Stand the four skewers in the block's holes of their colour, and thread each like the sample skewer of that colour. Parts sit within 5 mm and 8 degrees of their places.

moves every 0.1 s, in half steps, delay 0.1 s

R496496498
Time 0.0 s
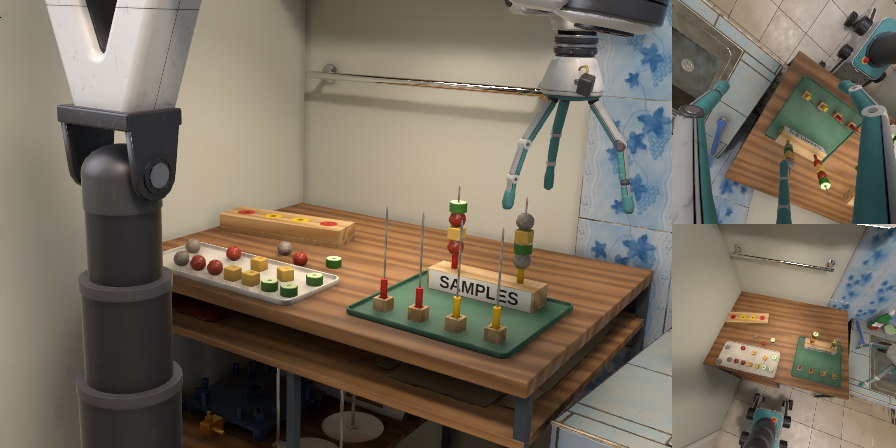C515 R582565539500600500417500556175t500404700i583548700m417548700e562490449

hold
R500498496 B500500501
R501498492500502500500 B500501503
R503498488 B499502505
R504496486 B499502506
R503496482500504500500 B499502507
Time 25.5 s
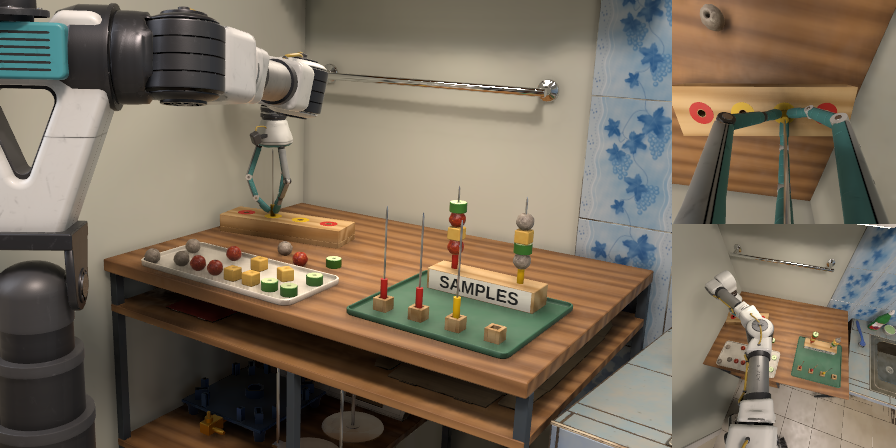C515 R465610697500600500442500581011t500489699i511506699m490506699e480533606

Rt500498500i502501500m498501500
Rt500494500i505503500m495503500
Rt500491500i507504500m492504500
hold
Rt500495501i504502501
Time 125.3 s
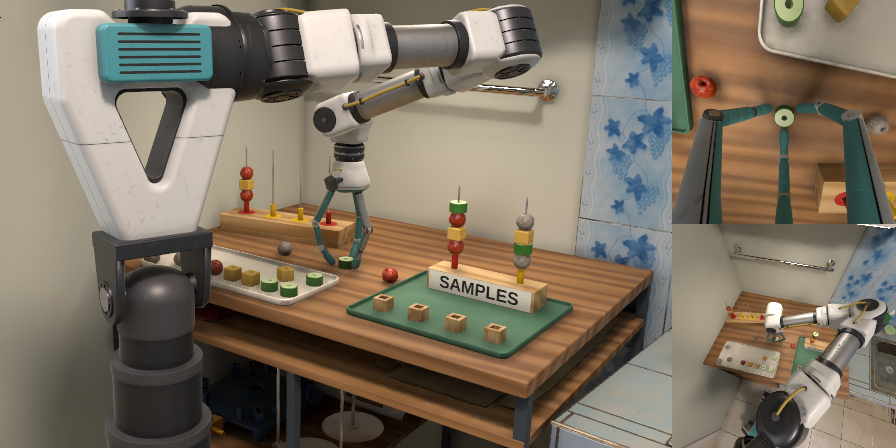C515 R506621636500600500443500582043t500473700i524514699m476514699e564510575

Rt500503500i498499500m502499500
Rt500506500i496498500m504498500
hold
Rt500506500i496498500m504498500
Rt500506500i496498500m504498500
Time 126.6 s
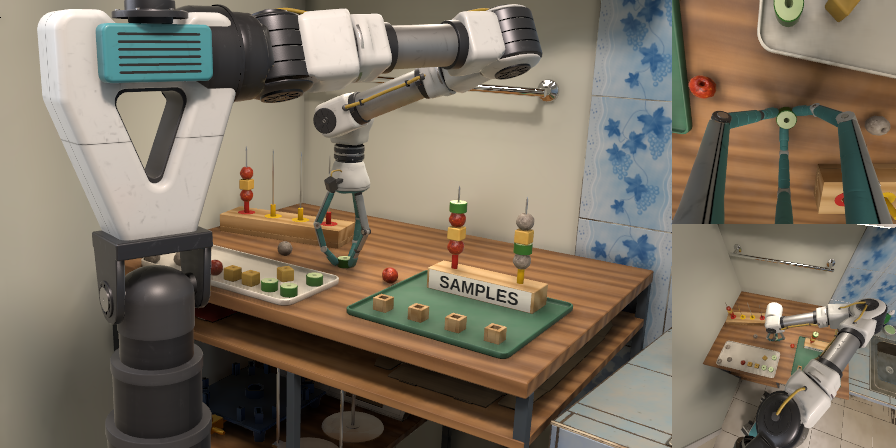C515 R506621636500600500443500582025t500484699i518511699m483510699e564510575

Rt500509497i486491495
Rt500508498i488492496m511494496
Rt500506499i490493497m509496498
R499494497
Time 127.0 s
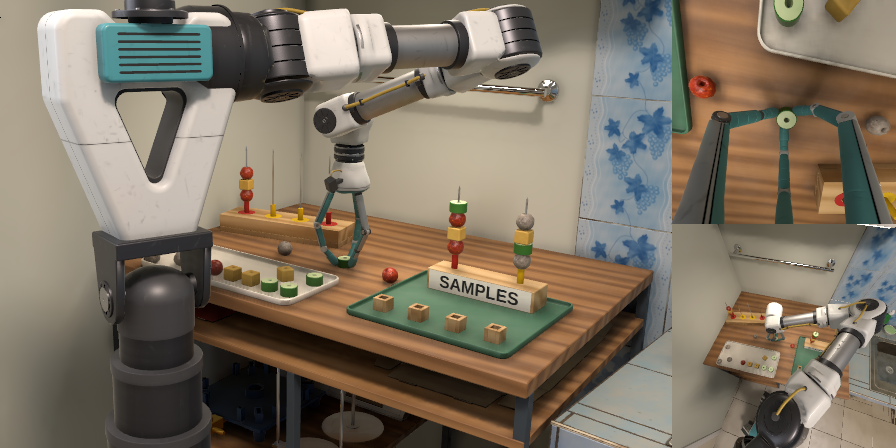C515 R506621636500600500443500582025t500484699i518511699m483510699e564510575

R497478501
R493456506t500507498i490494497m509496497
R481428520e500508500
R468408534
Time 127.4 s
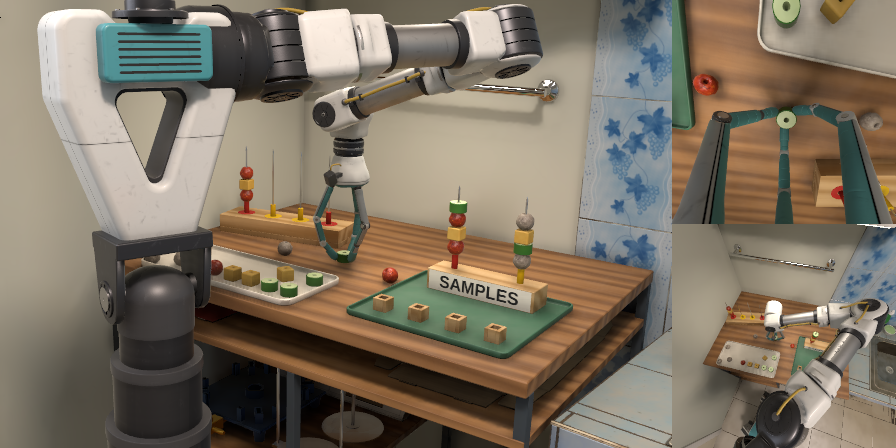C515 R505616638500600500443500582025t500484699i518511699m483511699e564510574

R453398550i489494496m510495496
R444400561t500508497
R437408569
R435414573i488493496
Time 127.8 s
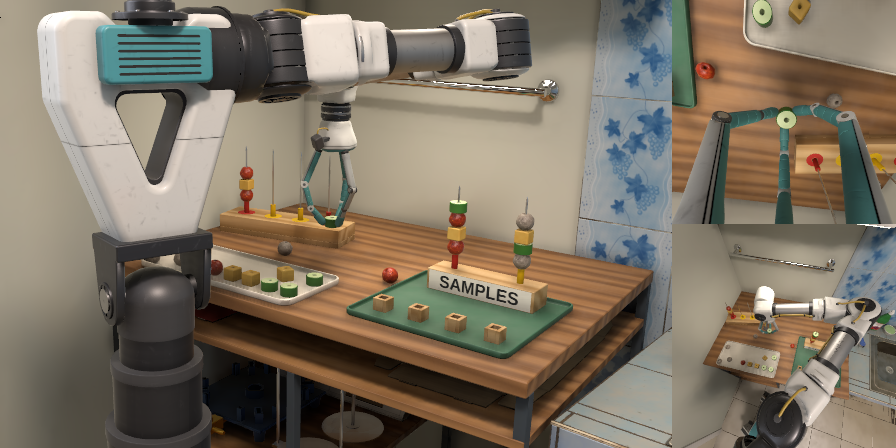C515 R497599648500600500443500582025t500484699i518511699m483511699e560513582

R431420577m511494497
R428424578
R427430582t500508498i487492496
R424434583i487492495m512494496
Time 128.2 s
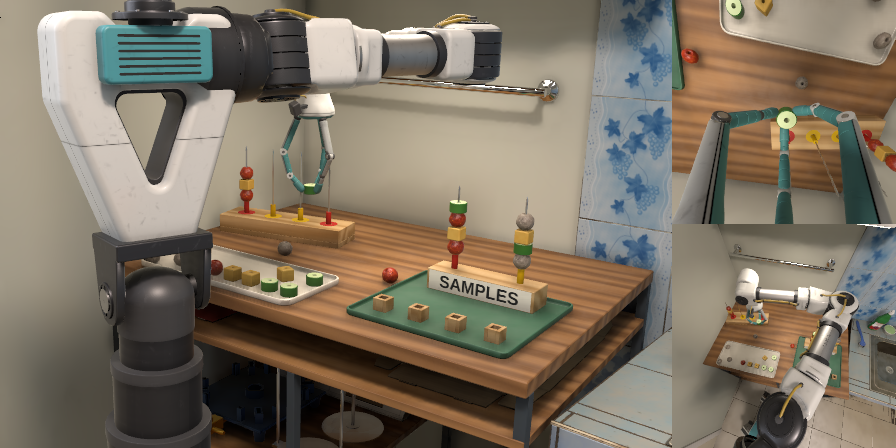C515 R485586662500600500443500582025t500484699i518511699m483511699e550516597

R423438585e419504585
R423442585i486492495m513494496e412502580
R423446587t500509497e404494579
R420452588e397500574
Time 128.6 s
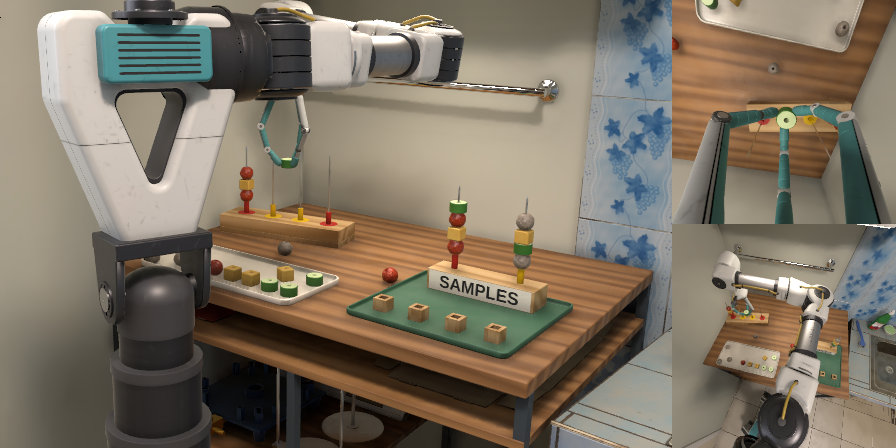C515 R472576678500600499443500582025t500484699i518511699m483511699e535517612

R418456592e391498569
R418462592e384496564
R420472588e380492558
R427482582
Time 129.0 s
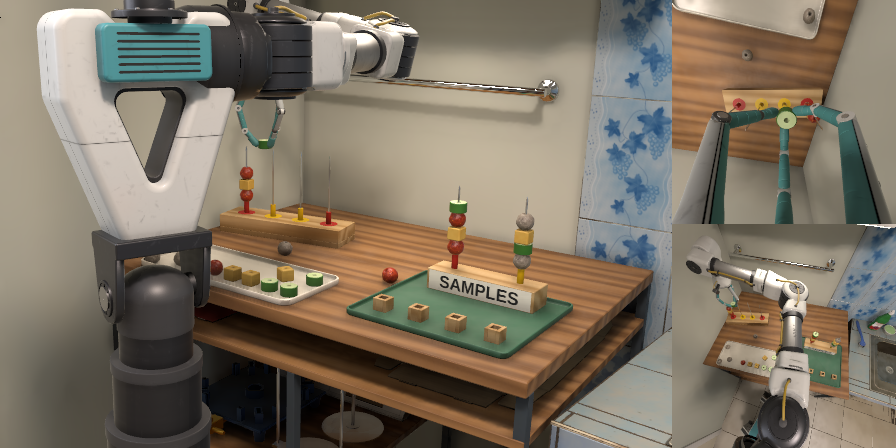C515 R458570694500600499443501582025t500484699i518511699m483511699e515516624

R442490560
R462496538
R482496518
R492496510
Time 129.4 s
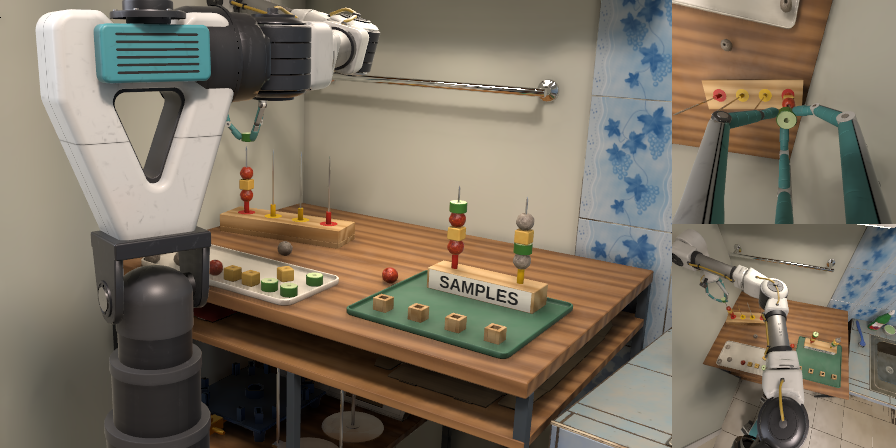C515 R451570703500600499443501582025t500484699i518511699m483511699e504515628

hold
hold
hold
hold
R500504496i486491495m514494496
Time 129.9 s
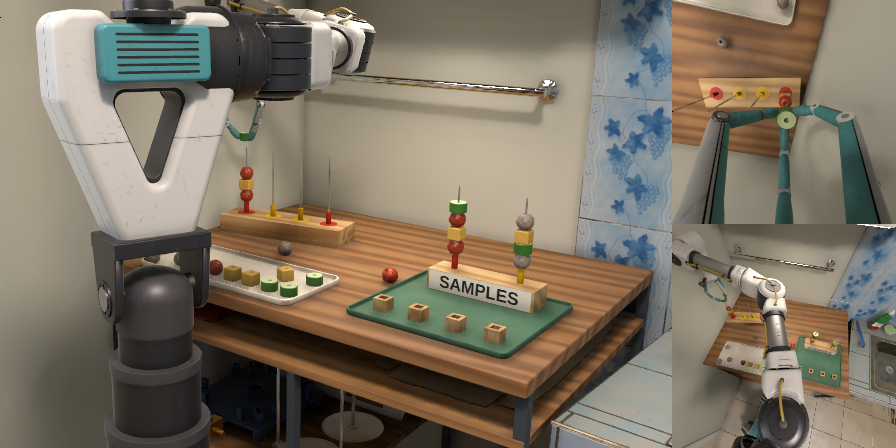C515 R450569704500600500443500582025t500484699i518511699m483511699e502515629

R500510496
R500516496
R500518496
R500522496
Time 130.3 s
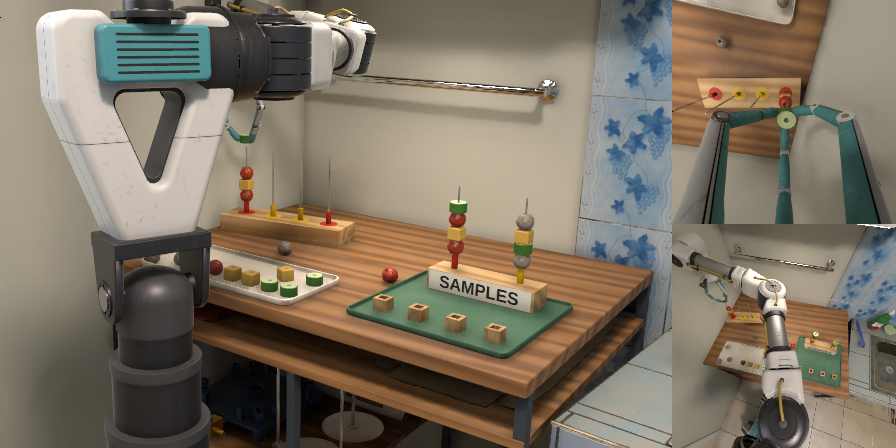C515 R450571704500600500443500582025t500484699i518511699m483511699e502516629

R500526496
R499540497
R499552497
R500552496
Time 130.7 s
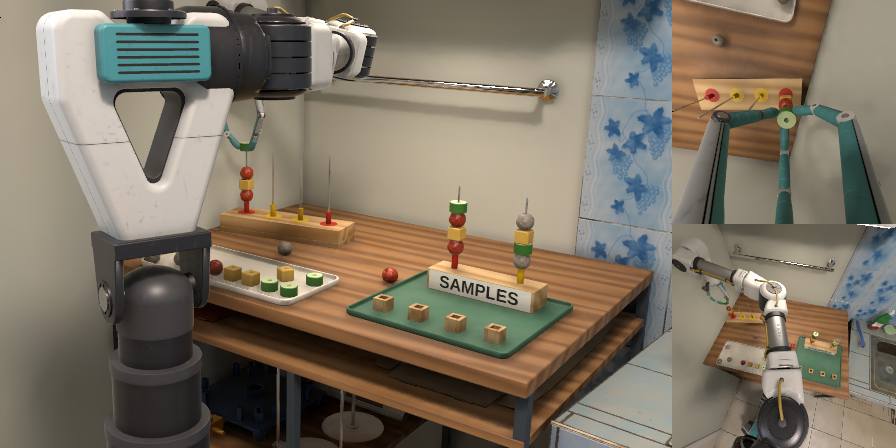C515 R450577704500600500443500582025t500484699i518511699m483511699e503519629

R500540496t500506498i489494496m510495496
R500522496t500502500i496498499m504498499
Rt500499500i501500500m499500500
Rt500499500i501501500m499501500
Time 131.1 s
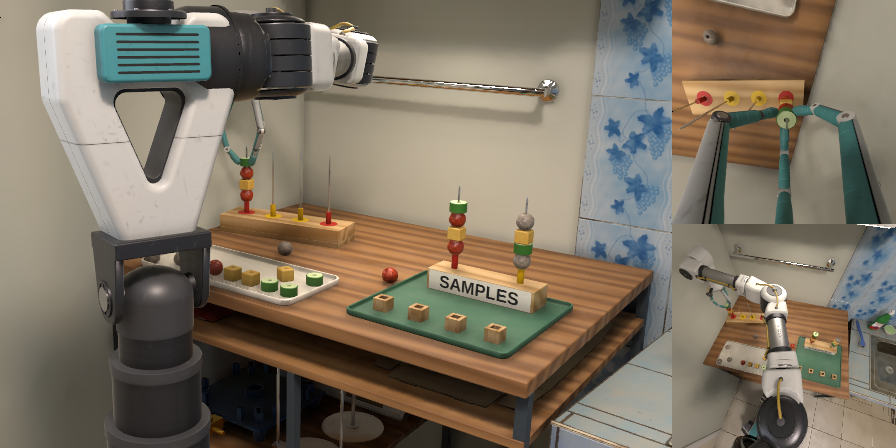C515 R450584704500600500443500582026t500483699i519511699m483511699e503521628

Rt500498500i501501500m498501500
Rt500498500i502501500m498501500
Rt500493500i505502500m495503500
Rt500492500
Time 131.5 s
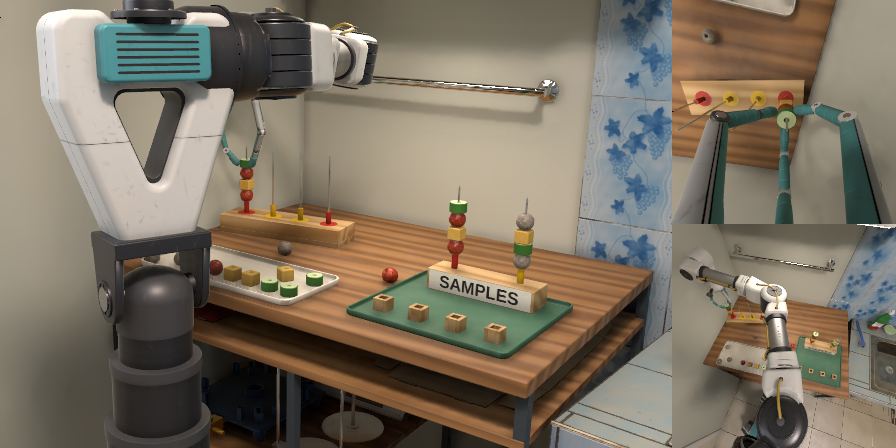C515 R450585704500600500443500582032t500481699i521512699m480512699e503521628

Ri502501500m497501500
Rt500497500
hold
hold
R500478496
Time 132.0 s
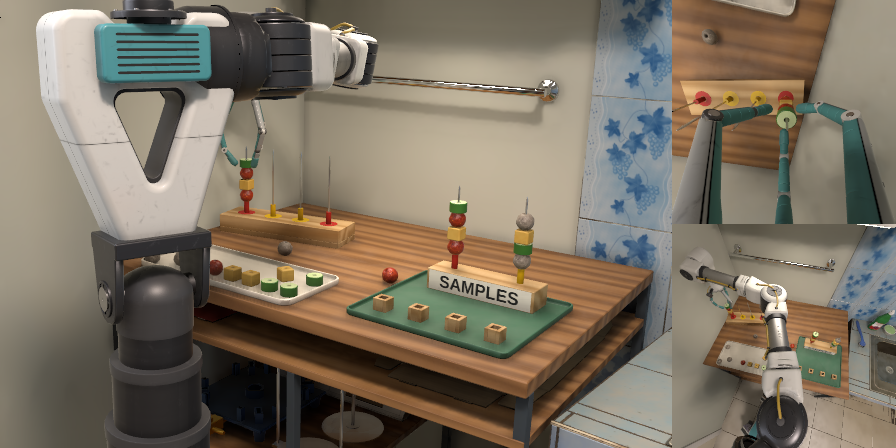C515 R450585704500600500443500582042t500473699i524514699m476514699e503521628

R501458492e500482500
R507434473e519474495
R519422449
R530422424
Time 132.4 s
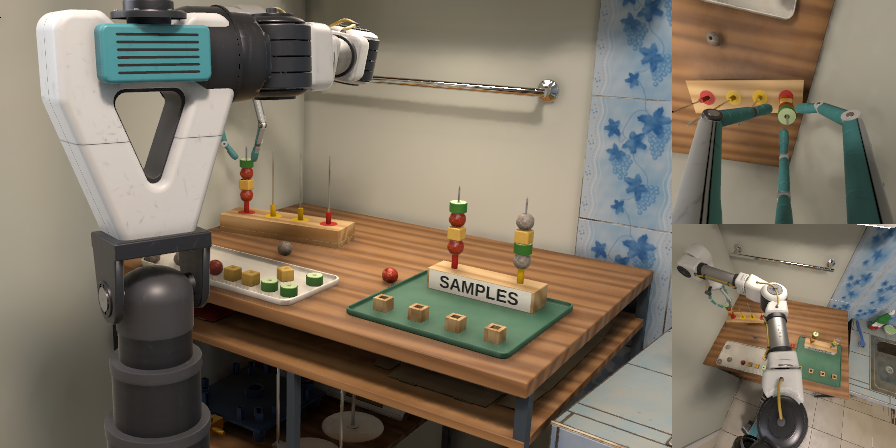C515 R450579703500600500443500582042t500473699i524514699m476514699e505519628

R534434412
R529454419
R521474439
R510488465
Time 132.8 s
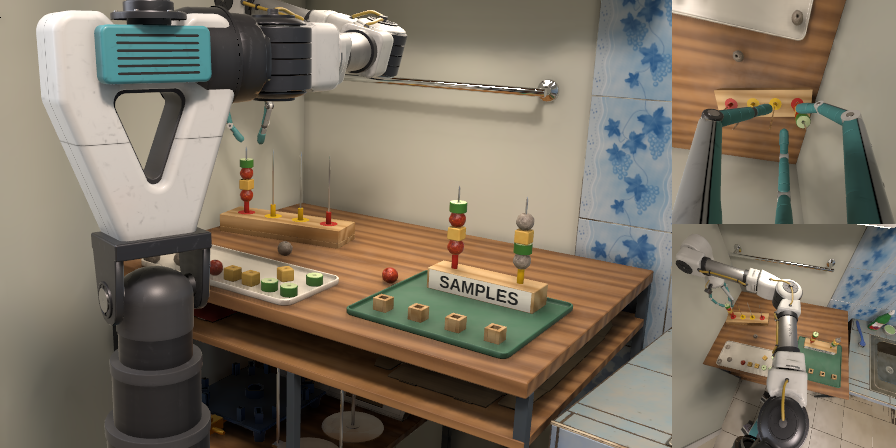C515 R456568689500600501443499582042t500473699i524514699m476514699e519516622

hold
hold
R500496496
hold
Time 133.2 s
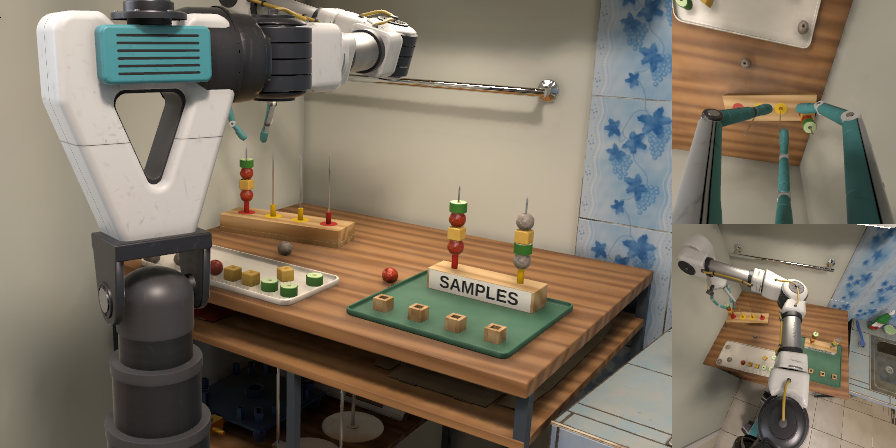C515 R457567686500600500443500582042t500473699i524514699m476514699e520516622

hold
R502498496
R503498499 B501501500
R505498498 B501503500
R506496500 B501504500
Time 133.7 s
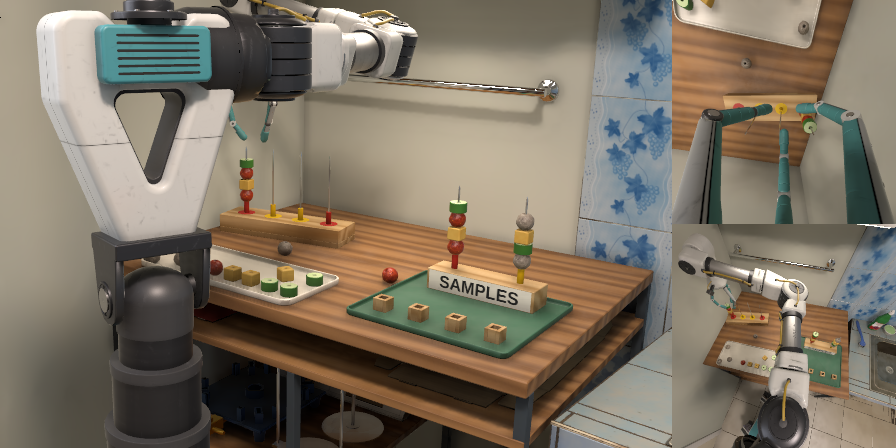C515 R457567686500600500443500582042t500473699i524514699m476514699e520516622

R509496499 B501505500
R512496498 B502506500
R514498502 B502507500
R516496502 B503507500
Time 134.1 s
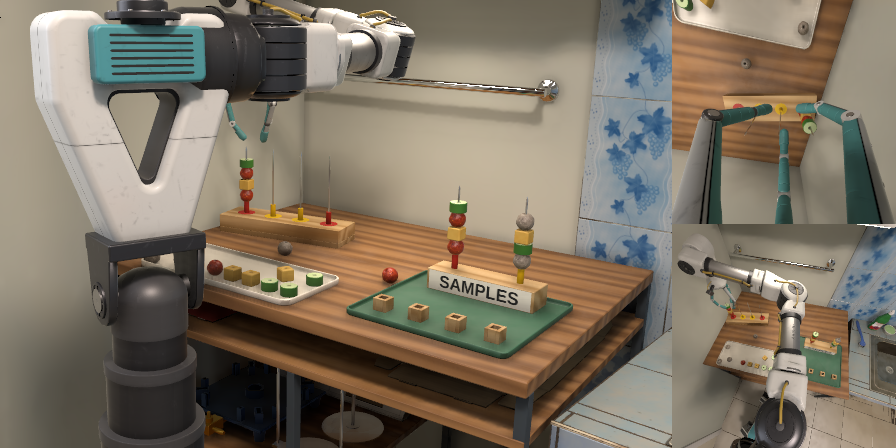C515 R457567686500600500443500582042t500473699i524514699m476514699e519516621

R520496504 B503508500
R524496504 B503510500
R524498504 B503511500
R524496504 B504511500
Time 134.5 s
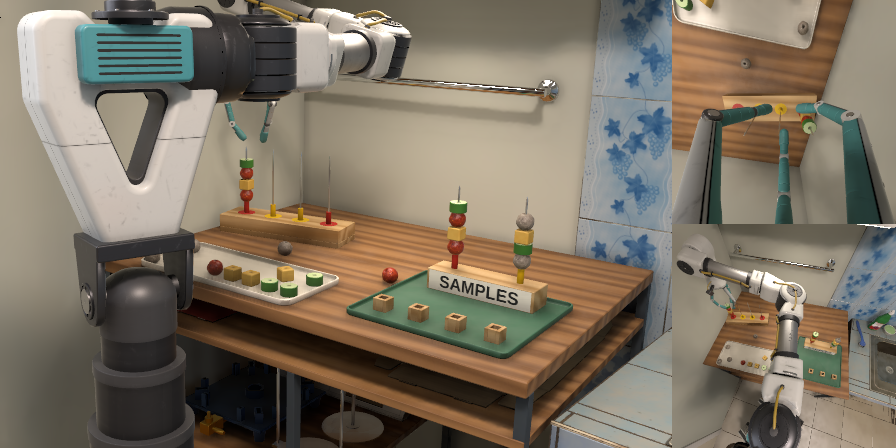C515 R457567686500600500443500582042t500473699i524514699m476514699e516516618

R526496504 B504512500
R531498509 B504513500
R534496508 B504513500
R532496507 B505514500
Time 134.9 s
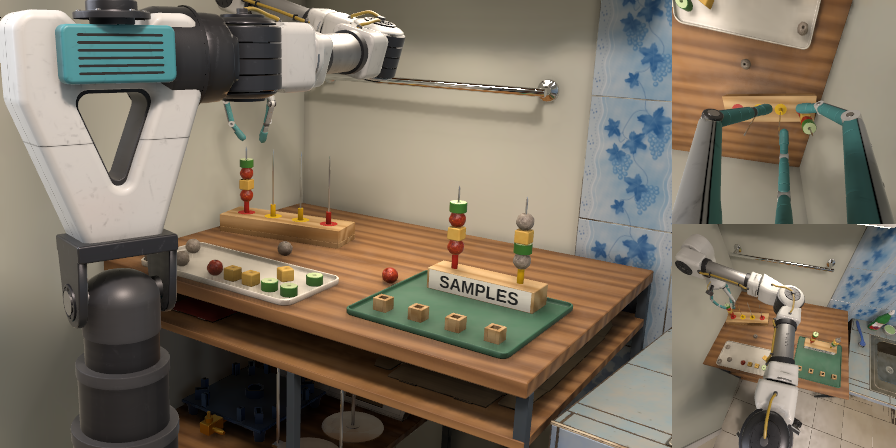C515 R457567686500600500443500582042t500473699i524514699m476514699e514516616

R534496508 B505515500
R536496508 B505515500
R536496506 B505515500
R540496508e511492494 B505516500
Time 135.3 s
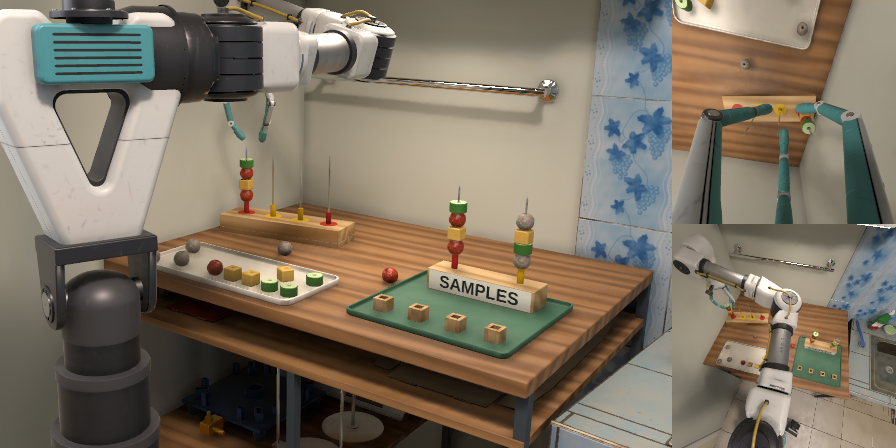C515 R456567686500600500443500582042t500473699i524514699m476514699e509516612

R539498510 B505517500
R537496509 B505517500
R540496508 B506517500
R540498508 B506517500
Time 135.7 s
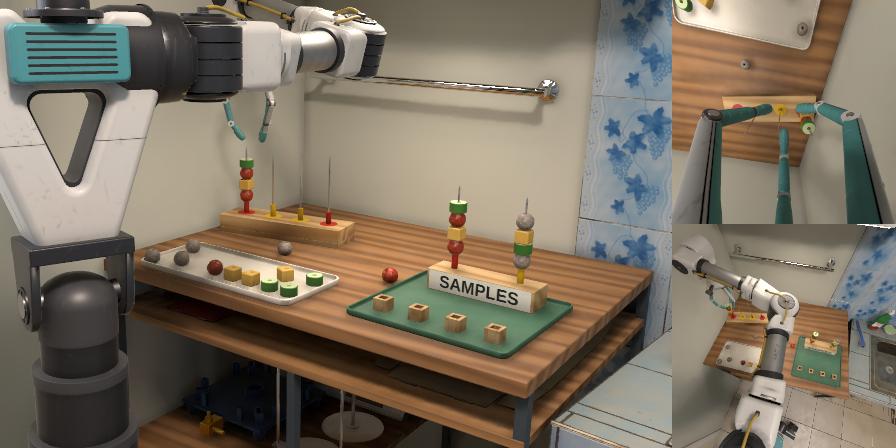C515 R456567686500600500443500582042t500473699i524514699m476514699e505515610

R542498509 B505517500
R540498508 B505517500
R542496509 B506517500
R539496510 B506517500
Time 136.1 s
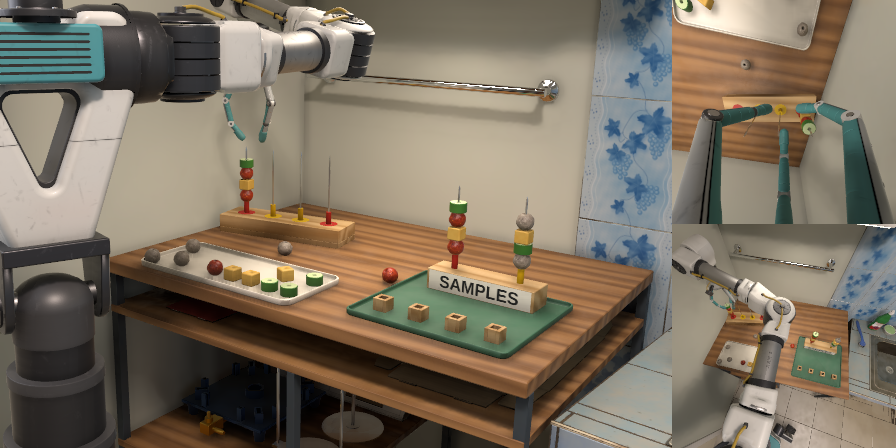C515 R456567685500600500443500582042t500473699i524514699m476514699e498515605

R539498510 B505516500
R540496508 B505516500
R540496508 B505516500
R537498509 B505516500
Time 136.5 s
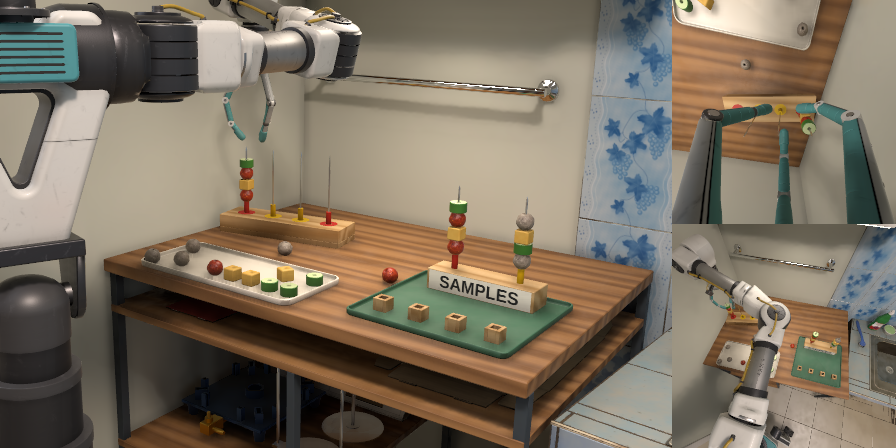C515 R456567686500600500443500582042t500473699i524514699m476514699e493515602

R534496508 B505515500
R534496506 B505514500
R534496508 B504514500
R532498507 B504513500
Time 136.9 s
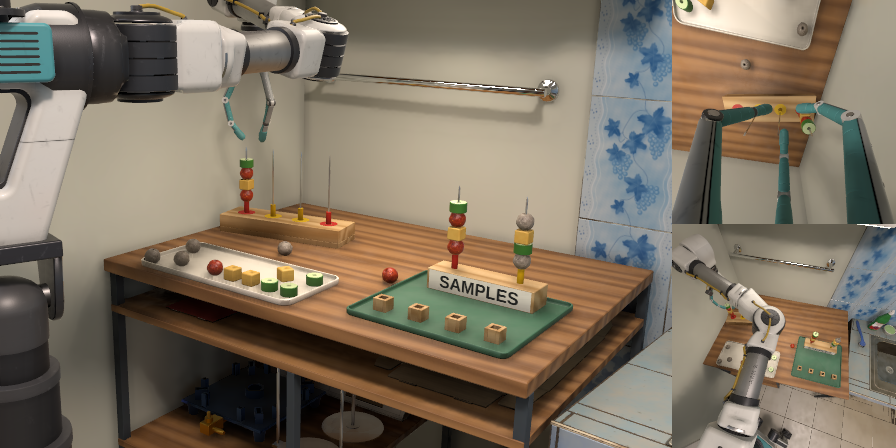C515 R456567686500600500443500582042t500473699i524514699m476514699e487515600

R530498506 B504513500
R526496504 B504512500
R526498504 B504511500
R524496504 B503510500
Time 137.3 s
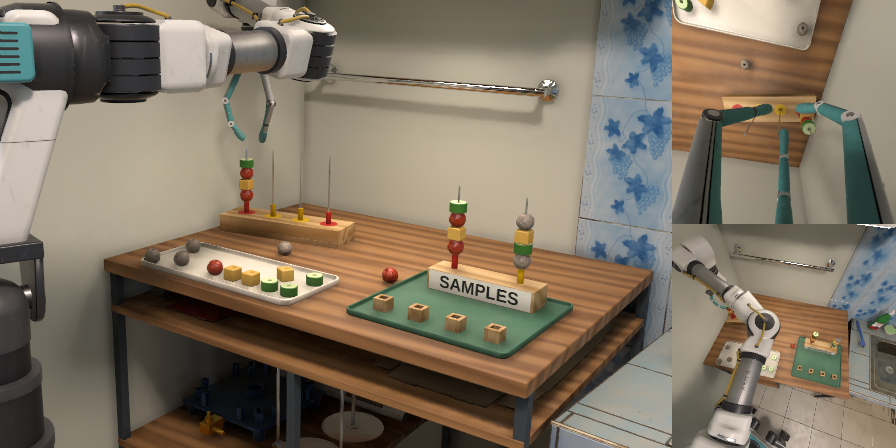C515 R456567686500600500443500582042t500473699i524514699m476514699e482515598

R523498503 B503509500
R521496502 B503508500
R516496502 B503507500
R514496502 B502507500
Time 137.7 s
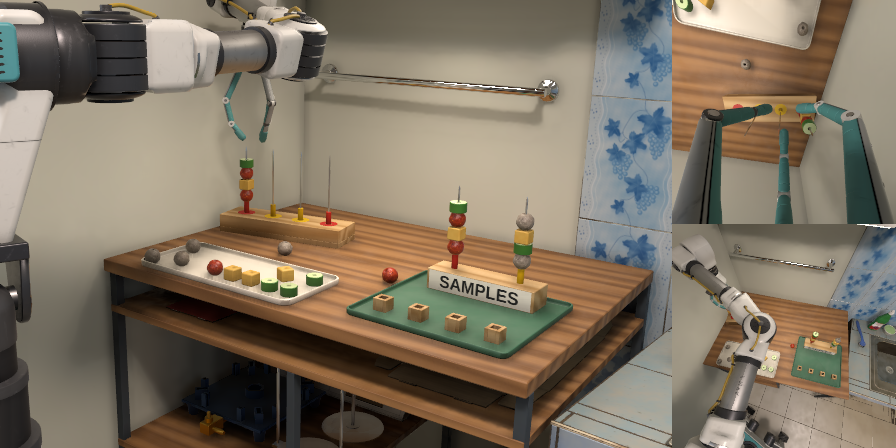C515 R456567686500600500443500582042t500473699i524514699m476514699e479515597

R513496501 B501506500
R512496498 B501504500
R507496499 B501503500
R504498500
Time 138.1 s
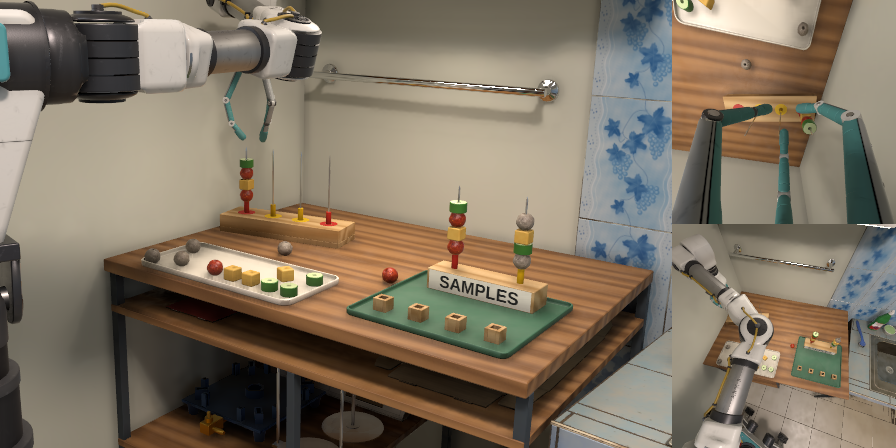C515 R457567686500600500443500582042t500473699i524514699m476514699e477515597

R503498499
hold
hold
hold
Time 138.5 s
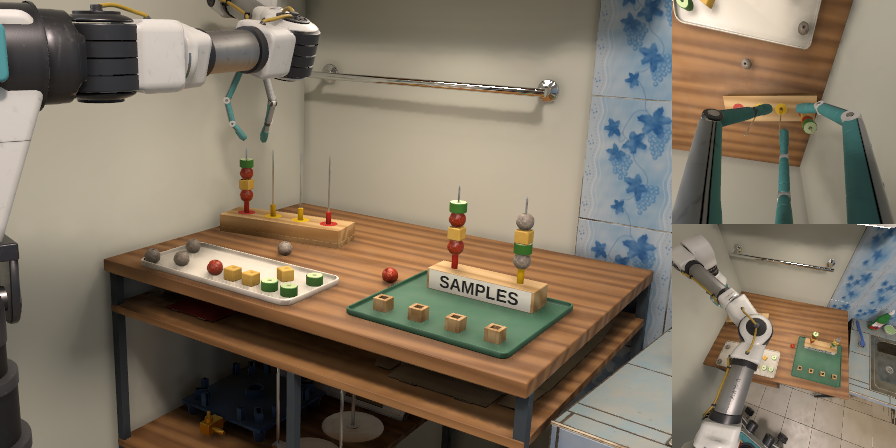C515 R457567686500600500443500582042t500473699i524514699m476514699e476515597

hold
R507512483
R515530469
R530558450
R539578434
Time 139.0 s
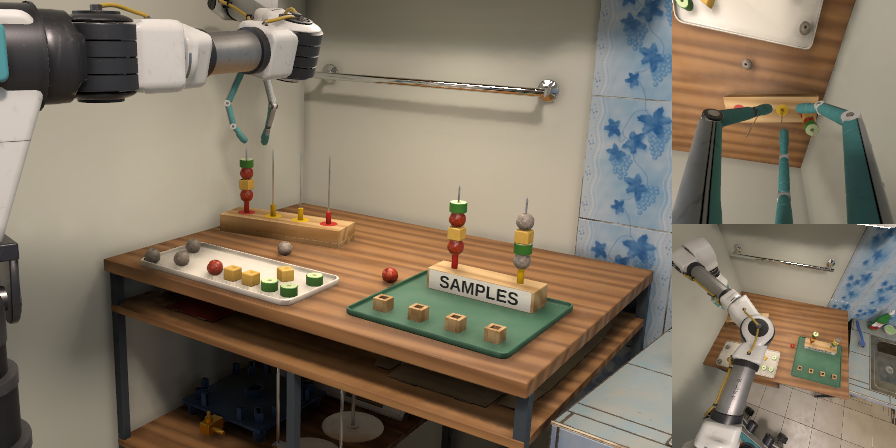C515 R458569684501600500443500582042t500473699i524514699m476514699e479515595

R545592423
R545596419
R545596419
R544596421
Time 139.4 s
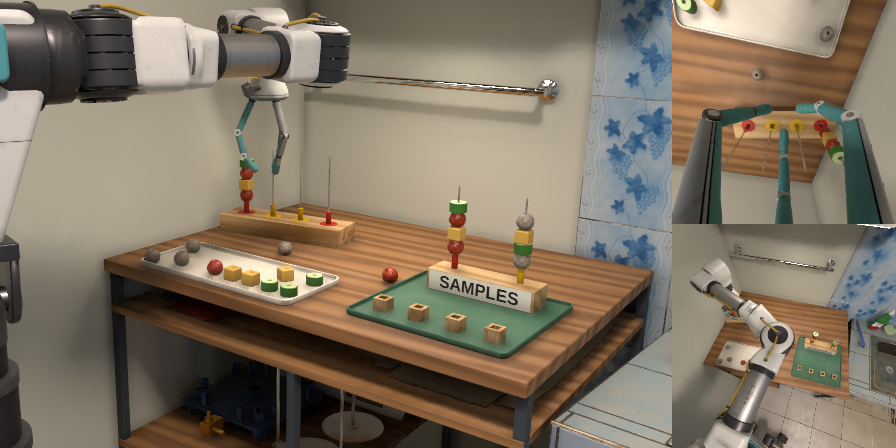C515 R466587671501600501443500582042t500473699i524514699m476514699e494516580

R544594425
R540588430
R529568445
R520546463
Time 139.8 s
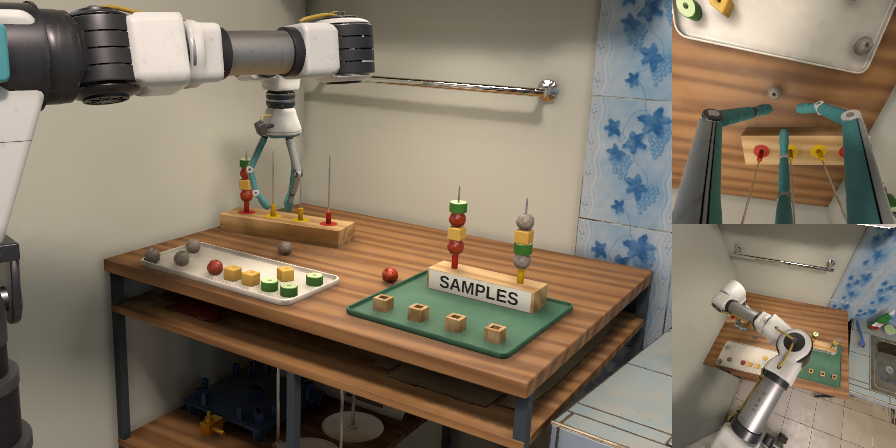C515 R473603659501600500443500582042t500473699i524514699m476514699e501514570

R508524480
R505510489
hold
hold
